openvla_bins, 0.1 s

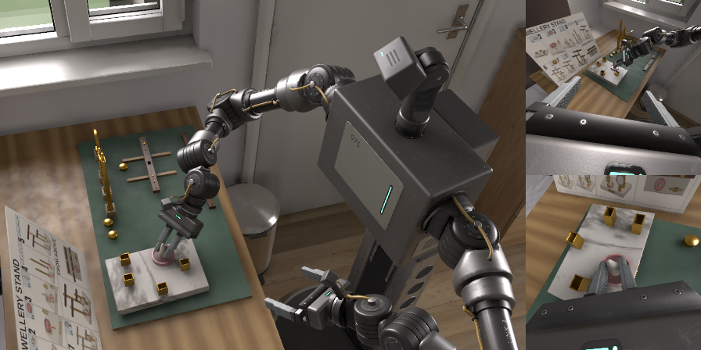R -265 201 1682, -51 85 15, -78 -53 35, 21. L 56 235 1315, -73 -17 66, 66 -43 61, 110. Base. Camera 1503, 9 -64 -76

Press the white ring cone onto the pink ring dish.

128 128 128 128 128 128 78 128 128 128 128 128 128 255 128 128 128
